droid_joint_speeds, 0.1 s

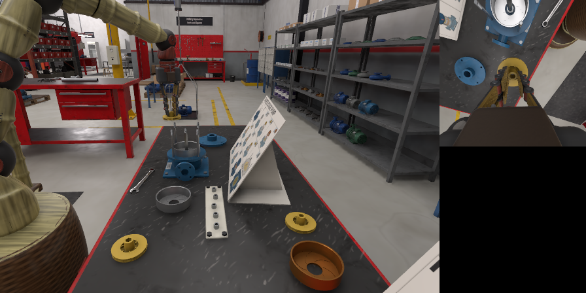R joints -45 19 5 85 0 69 115, 469 436 200, 1 1 -100, -94 -35 -2, 20. Torso joints 51. Camera 552 -614 435, 11 93 -36, 99 -12 1

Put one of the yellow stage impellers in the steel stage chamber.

[0.31, -0.20, -0.01, 0.12, -0.03, 0.08, -0.42, 0.89, 0.000]
